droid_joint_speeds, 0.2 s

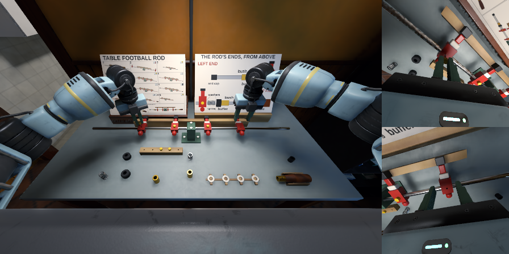R joints 102 36 -95 78 -89 86 42, 556 -242 1025, 2 0 -100, 0 -100 0, 48. L joints 86 36 -68 83 -104 100 71, 537 238 1024, 1 0 -100, 47 -88 0, 10. Torso joints 504. Base. Head 0 46. Camera 112 0 1430, 69 0 -72, 0 -100 0

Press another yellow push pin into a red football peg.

[0.00, 0.00, 0.00, 0.00, 0.00, 0.00, 0.00, 0.56, -0.04, 0.00, -0.01, -0.01, -0.03, -0.05, -0.02, 1.00, 0.000, 0.000, 0.000, 0.00, 0.00, 0.00]
